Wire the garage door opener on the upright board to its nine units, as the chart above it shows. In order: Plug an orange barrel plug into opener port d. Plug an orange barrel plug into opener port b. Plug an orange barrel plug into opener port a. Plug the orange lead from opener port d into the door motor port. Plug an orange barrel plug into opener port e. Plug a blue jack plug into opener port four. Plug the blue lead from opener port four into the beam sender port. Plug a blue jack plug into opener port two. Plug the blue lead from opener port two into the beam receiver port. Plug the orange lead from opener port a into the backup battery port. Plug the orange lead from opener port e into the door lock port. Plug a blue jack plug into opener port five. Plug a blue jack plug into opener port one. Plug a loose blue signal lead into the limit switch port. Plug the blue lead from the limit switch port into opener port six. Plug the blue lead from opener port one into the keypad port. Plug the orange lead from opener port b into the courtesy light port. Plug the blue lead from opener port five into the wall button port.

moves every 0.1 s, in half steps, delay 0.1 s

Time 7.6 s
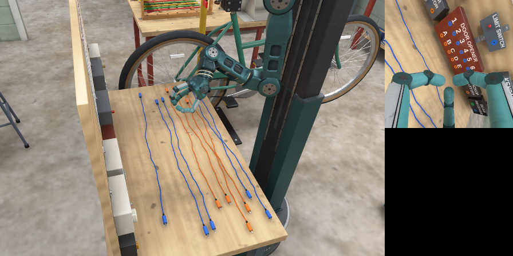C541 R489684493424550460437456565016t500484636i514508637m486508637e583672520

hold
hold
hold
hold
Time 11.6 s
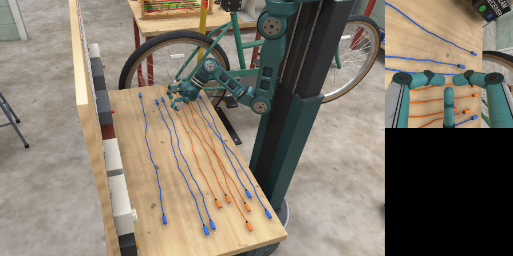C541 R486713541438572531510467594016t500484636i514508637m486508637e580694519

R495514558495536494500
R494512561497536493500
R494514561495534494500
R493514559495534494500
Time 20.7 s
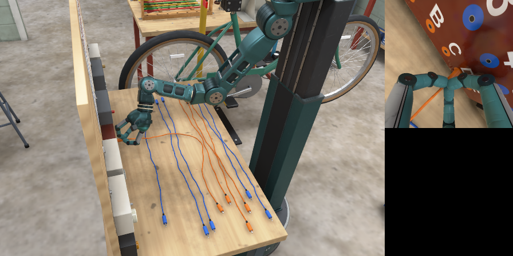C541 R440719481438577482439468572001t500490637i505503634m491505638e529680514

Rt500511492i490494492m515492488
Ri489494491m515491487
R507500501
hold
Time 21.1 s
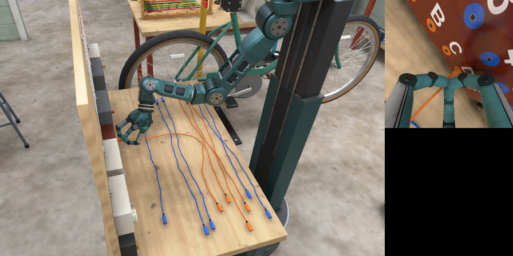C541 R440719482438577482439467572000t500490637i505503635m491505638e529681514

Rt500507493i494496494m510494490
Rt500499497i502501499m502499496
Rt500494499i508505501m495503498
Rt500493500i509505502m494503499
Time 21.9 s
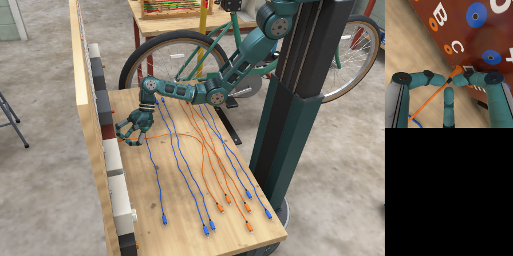C541 R441719482439577482439468572016t500483636i514508636m486508636e530681514

hold
R501498502
R506496504
R511494510500502500500
R515492522500506500500
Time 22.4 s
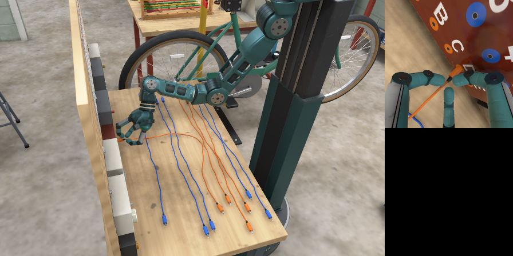C541 R442719482439577482439468572016t500483636i514508636m486508636e530681515

R519490535501512497500
R525492552501518497500
R528494567501522497500
R530496581503528496500
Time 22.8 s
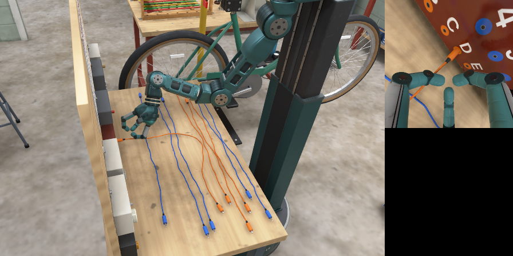C541 R446717492438578489446468578016t500483636i514508636m486508636e535684517

R533498591503534496500
R538500593503536496500
R542500591503536496500
R542502586503536496500
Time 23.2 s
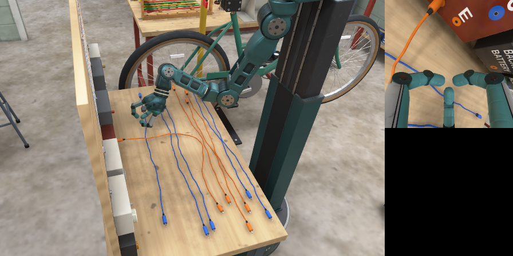C541 R454716512440580506466468589016t500483636i514508636m486508636e543688522

R543502584501536497500
R545500580501536497500
R548500577501538497500
R550502571499538498500
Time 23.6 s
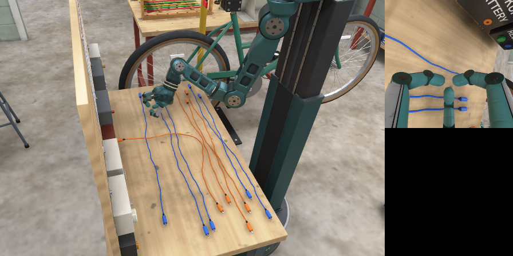C541 R464717531445581522491468594016t500483636i514508636m486508636e552691525

R554502570499536498500
R556502566501536497500
R556500562499536498500
R557500559499536498500
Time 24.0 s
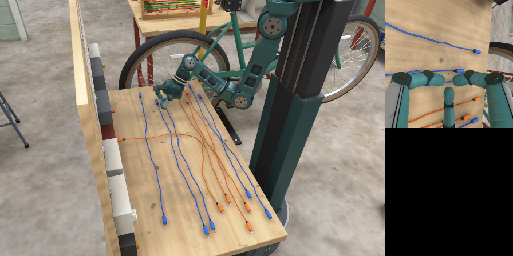C541 R476717547454582535517469594016t500483636i514508636m486508636e561693525

R558502556499536498500
R561504553499538498500
R562504550497538499500
R562504546498536501500
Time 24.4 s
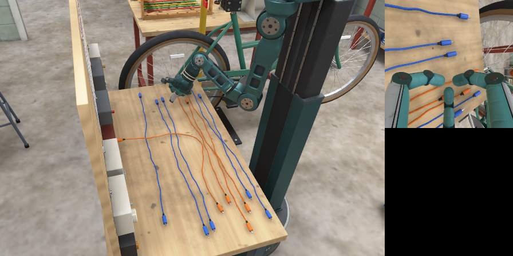C541 R489717560467583545542471586016t500483636i514508636m486508636e569694524

R561506544500536500500
R560512542500536500500
R557516539498532501500
R542520531498524501500
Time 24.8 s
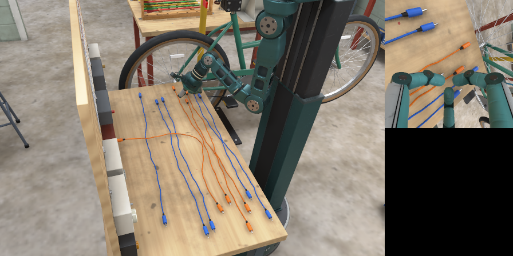C541 R503720570479584551564472572016t500483636i514508636m486508636e576694521

R523522520500514500500
R510516511502506499500
hold
hold
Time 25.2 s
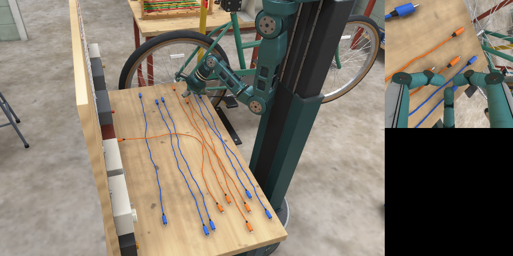C541 R508723574484584552570473566016t500483636i514508636m486508636e579694518

hold
R487510520
R477522535
R477528535
R484528528500502500500
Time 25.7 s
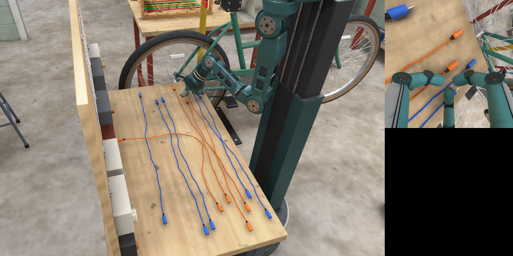C541 R505726577484584552570472566016t500483636i514508636m486508636e576694520

R491526518
R496520506t500503500i498499500m502499500
R500512500t500506500i496497500m504498500
R500506500m504498500
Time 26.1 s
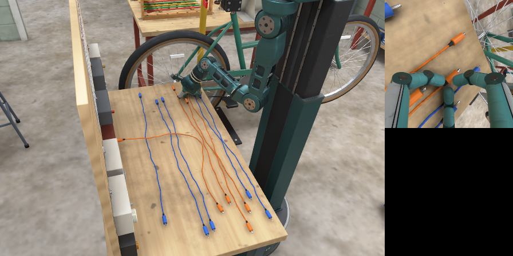C541 R503731582484584553571472565015t500484637i514508636m486508636e574694522

R500506500t500505500i496497500m504498500
R498506501t500505500i496497500m504498500
Rt500499500i498499500m500500499
Rt500504497i495497497m506496496
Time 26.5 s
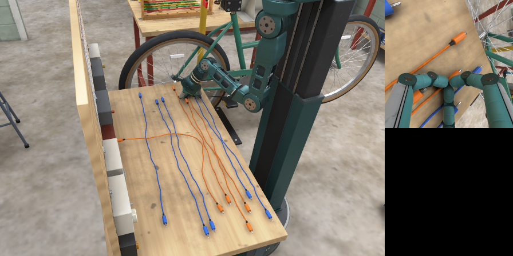C541 R503732582484584553571472565006t500490637i509505637m488507638e574694522

R498508501t500506495i492496494m509495493
R499506498t500505497i495497497m507496496
R499500498
R499494498t500505497i497498498m508495495
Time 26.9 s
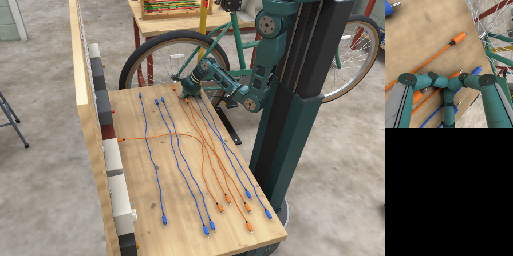C541 R503732581484583553571472565003t500490637i505503634m488507637e574694522

R500484496t500506496i496498497m509495494
R502474490
R505466487
R505462487i497498498
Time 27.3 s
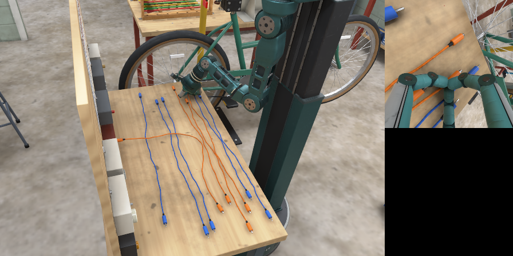C541 R503729580484584553571472565003t500490637i505503634m488507638e574694522

R504468489
R502476490
R502486495m508495494
hold
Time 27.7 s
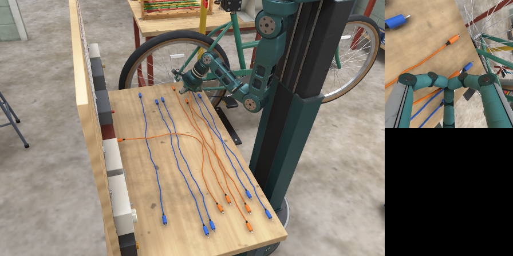C541 R504722578484584553571472565003t500490637i505503635m488507638e574694522

hold
hold
R492492484501492502500
R485484465504482505500
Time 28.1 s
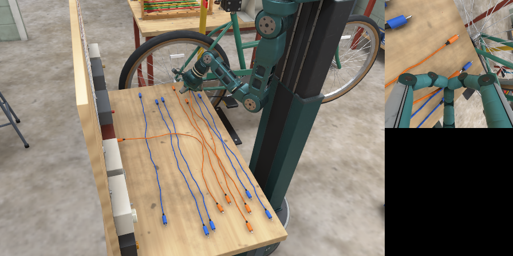C541 R504721577484584553570472566003t500490637i505503635m488507638e574694522

R481484447506472504500
R477488433506466504500
R473492426504464505500
R472494424504464505500i496498497m507496495
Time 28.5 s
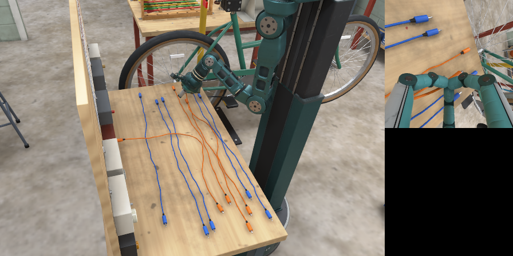C541 R499718565470580551555471578001t500491637i505503635m490506636e578694520

R472496423504464503500t500507496i495497496m509495494
R470496424502464504500t500508495i494496495m510494493
R470496424502464504500t500509494i492496494m511494492
R469498422502464504500t500508495i493496495m510494493
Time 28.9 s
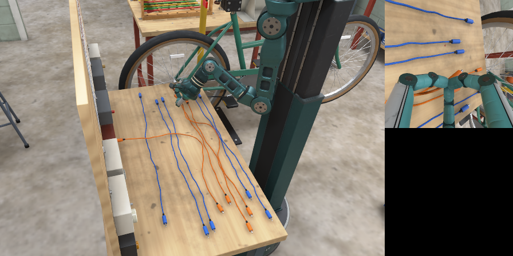C541 R492716547454578543533470590001t500491637i505503635m491505637e581694519

R468498420502464504500t500509494i492495493m511494491
R468498420502462504500t500510493i491495492m512493490
R465500419502462504500t500511492i489494491m514492489
R464500417500464504500
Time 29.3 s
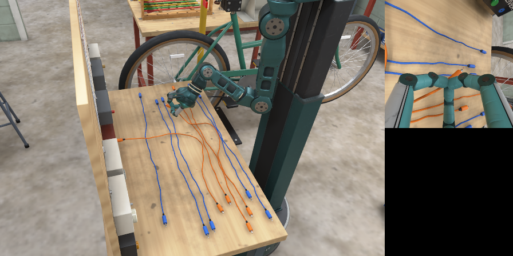C541 R485716529442576530508468595001t500491637i505503635m491505637e580694520

R463500414499464503500t500510493i491495492m512493490
R461500410501464502500t500511492i489494491m514492488
R460502408502462504500
R460502408500464504500
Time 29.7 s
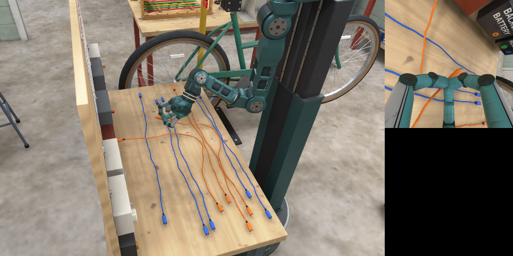C541 R477716509435574514483467593001t500491637i505503635m491505637e573694521

R459502406499466503500
R457502407500466500500
R456502408500468500500
R454502409500470500500
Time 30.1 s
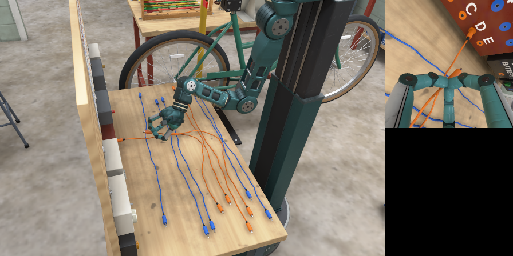C541 R468717488432573497460466585001t500491637i505503635m491505637e562693519

R452504410501470497500
R454504413500472496500
R458504427500476496500
R461504443500482496500
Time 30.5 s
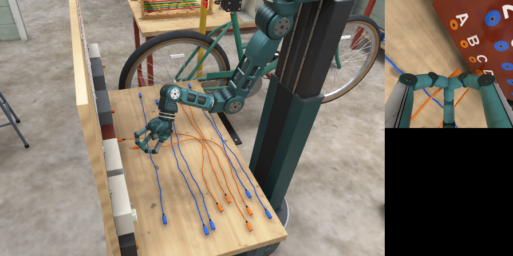C541 R458718468435575484442466574001t500491637i505503635m491505637e546689512

R471504463500488496500
R478504477500492496500
R489502490t500510493i491495492m512493490
Rt500509494i493496494m510494492
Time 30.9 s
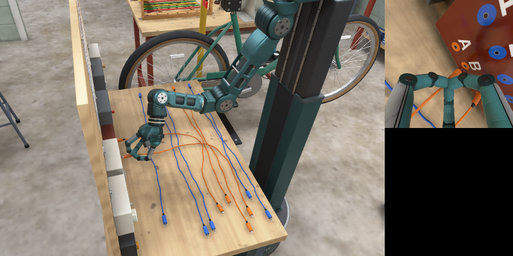C541 R452719460439577479435468569001t500491637i505503635m491505637e536684507

hold
hold
R497496499500502500500
R494492496500504500500
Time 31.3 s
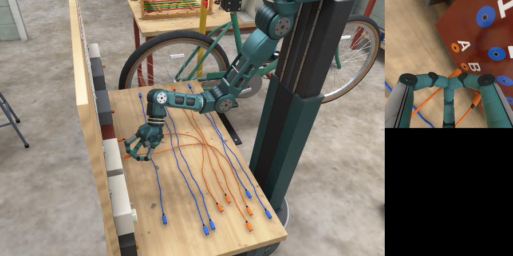C541 R452719460439577479435468569001t500491637i505503635m491505637e536683507

R492496497500504500500
R492504502
R491506504
R491506504
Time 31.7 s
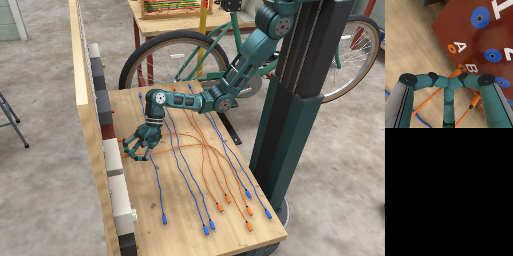C541 R450719460439577480437468571001t500491637i505503635m491505637e535683506

R491504500
R489500496
R484498494i491495493m511493490
R481500493t500510493i490494492m513493489
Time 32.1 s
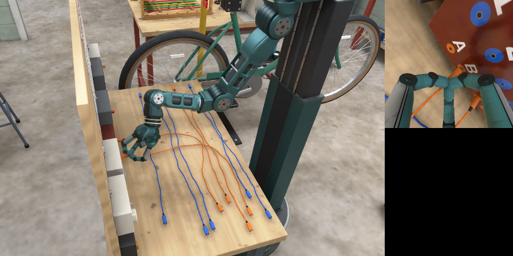C541 R449719460439577480437468570001t500491637i505503635m491505637e533682506

R474500492499500503500t500511492i489494491m514492488
R470498492
R472496493
hold
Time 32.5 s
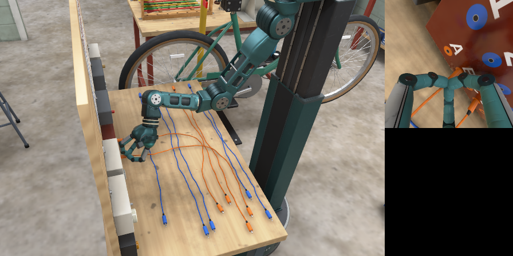C541 R447719459439577480436468570001t500490637i505503635m491505637e531680505

R490500498
R498500501
R505500502
R511500504
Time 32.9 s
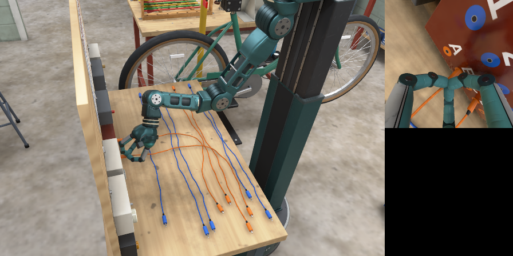C541 R447719459439576480437468571001t500490637i505503635m491505638e532681506

Rt500510493i491495493m512493490
Rt500511492i490494491m513492488
Rt500512492i489494491m514492488
hold
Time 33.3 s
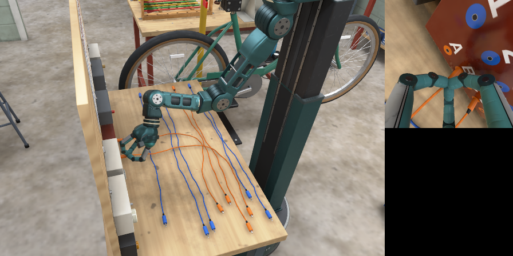C541 R447719460438576480437468571000t500491637i505503635m491505638e533682506

Rt500511492
Rt500507494i494496494m509495491
Rt500499497i502501498m501499496
Rt500493499i508505501m495503499
Rt500493500i508505502m494503500
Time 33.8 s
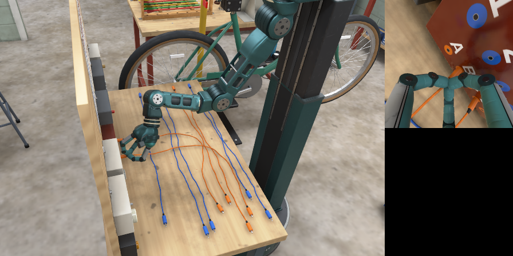C541 R448719460438576480437468571001t500491637i506503635m491505637e533682506

Rt500494501m495503501
Rt500498500
hold
hold
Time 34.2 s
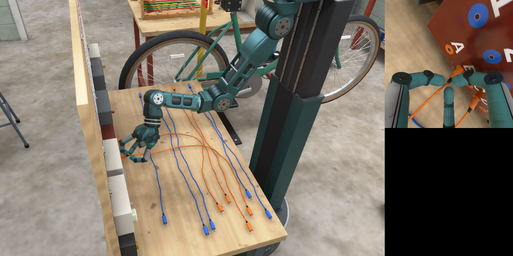C541 R448719460439576480437468571015t500483636i513508636m486508637e533682506

hold
R503498501
R507496501
R516494501499502498500
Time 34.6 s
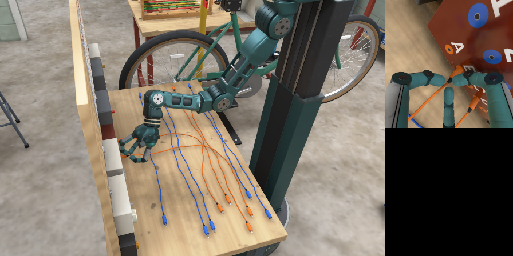C541 R448719460439576480437468571016t500483636i514508637m486508637e533682506

R528492498496504495500
R541490493493504495500
R557494486490506489500
R572498479486510485500
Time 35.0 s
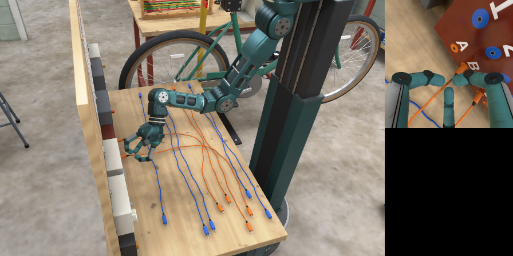C541 R454718459440577479438471573016t500483636i514508637m486508637e538684507

R586502472481512480500
R594504466479510475500
R596504465480510472500
R594506466481510469500
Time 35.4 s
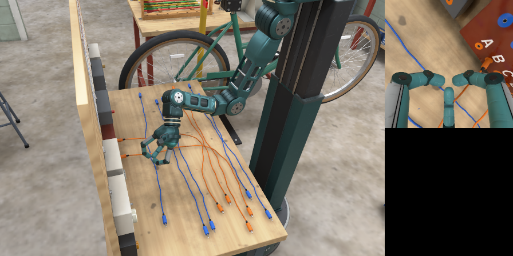C541 R473718453451583473441491580016t500483636i514508637m486508637e548689509

R595506467481508469500
R594506470481508469500
R593504471483508468500
R593502473483506466500
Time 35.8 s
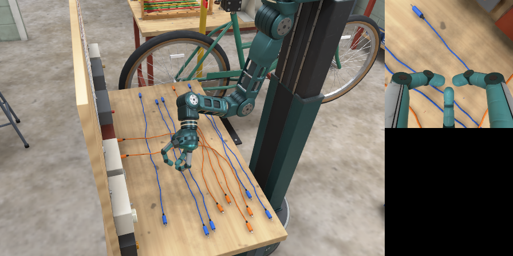C541 R495719446468588464448515584016t500483636i514508637m486508637e558692512

R591502476485504465500
R589500477486504467500
R588500480488504466500
R588502480487502464500
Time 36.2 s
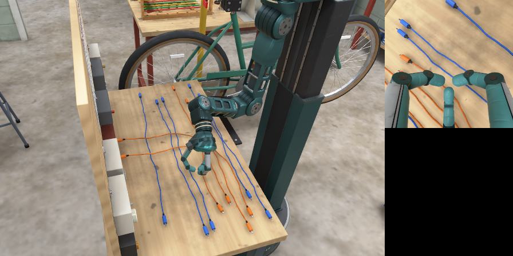C541 R516719441489589456458536583016t500483636i514508637m486508637e567694516

R584506482490502465500
R574510484491502469500
R552516484493502477500
R531522487496502487500
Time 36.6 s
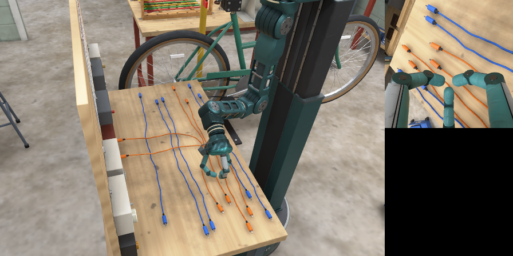C541 R535720437511586449471551581016t500483636i514508637m486508637e574694520

R514516493
hold
hold
hold
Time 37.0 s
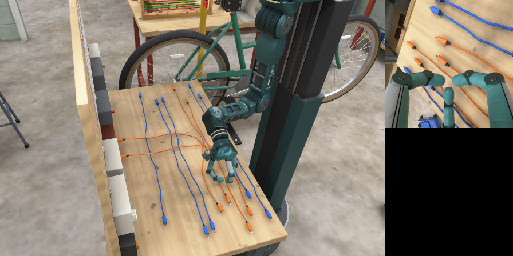C541 R539723435516584448475554580016t500483636i514508637m486508637e575694522

R500506482500498500500
R501514464
R501520462500498500500
R500522469500498500500
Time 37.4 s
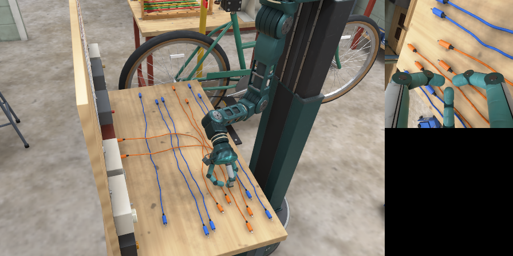C541 R540725430516584448474554580016t500483636i514508637m486508637e573694520

R499522476500498500500
R501520484
R501516493
R501514497t500503500i497499500m502499500
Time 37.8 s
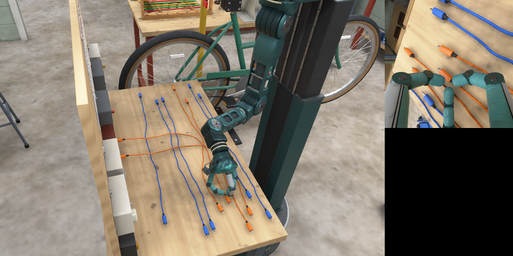C541 R540730425517584449473554580016t500483636i514508637m486508637e571694517

R501510497t500505500i496497500m504497500
R500506500t500505500i495497500
R500504500t500504501i495497500m504497500
R500504500t500504501i498499500m502499500
